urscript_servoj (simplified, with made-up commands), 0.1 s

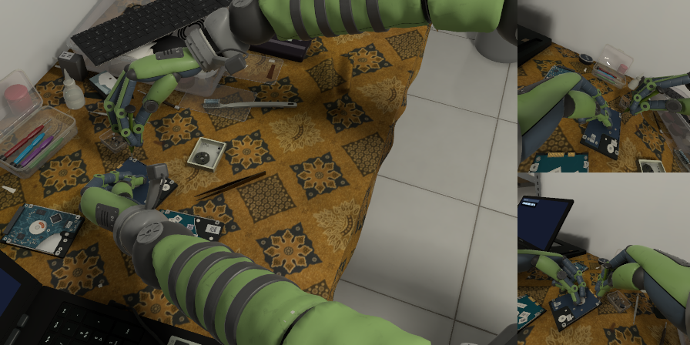R joints -14 75 -27 41 -96 -38 110, 930 7 798, 18 53 -83, 84 36 41, 0, tips 14 38 146, 23 46 143, 5 53 145. L joints 10 67 21 63 52 5 -32, 914 59 759, 23 -79 -57, -95 -30 4, 0, tips 15 -32 146, 21 -51 144, 0 -33 81. Torso joints 312. Camera 531 489 1453, 24 -58 -78, -92 -38 0
right: servoj([-0.2439, 1.3020, -0.4727, 0.7159, -1.6736, -0.6646, 1.9200])
right: rq_move(255)
right: set_thumb([0.014, 0.038, 0.146])
right: set_index([0.023, 0.046, 0.143])
right: set_middle([0.005, 0.053, 0.145])
left: servoj([0.1775, 1.1697, 0.3595, 1.0918, 0.9043, 0.0919, -0.5549])
left: rq_move(255)
left: set_thumb([0.015, -0.032, 0.146])
left: set_index([0.021, -0.051, 0.144])
left: set_middle([0.000, -0.033, 0.081])
set_torso([0.312])

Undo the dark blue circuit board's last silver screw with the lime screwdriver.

right: servoj([-0.2529, 1.2911, -0.4796, 0.7256, -1.6768, -0.6589, 1.9332])
right: set_thumb([0.017, 0.057, 0.143])
right: set_index([0.021, 0.039, 0.140])
right: set_middle([0.005, 0.038, 0.137])
left: servoj([0.1802, 1.1747, 0.3643, 1.0904, 0.9013, 0.0870, -0.5612])
left: set_thumb([0.012, -0.031, 0.145])
left: set_index([0.021, -0.050, 0.144])
left: set_middle([0.001, -0.033, 0.082])
